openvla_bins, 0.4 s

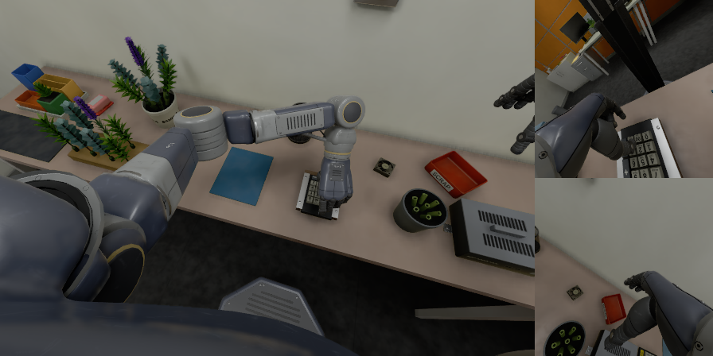R 443 -100 414, 0 52 86, 30 -82 49, 96, tips 15 -12 123, 21 106 124, 4 106 125, -13 107 122, -28 104 102. L 141 63 604, 0 55 84, 7 -84 55, 26, tips 15 -18 124, 15 -75 126, 6 -43 74, -10 -40 66, -22 -39 59. Base. Head 17 59. Camera 1468, 0 -52 -86

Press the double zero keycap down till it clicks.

128 128 128 128 128 128 255 128 128 128 128 128 128 128 128 128 128 128 128 128 128 128 130 132 125 105 115 109 69 128 128 128 128 128 128 128 128 128 128 128 128 128 128 128 128 128 128 128 128
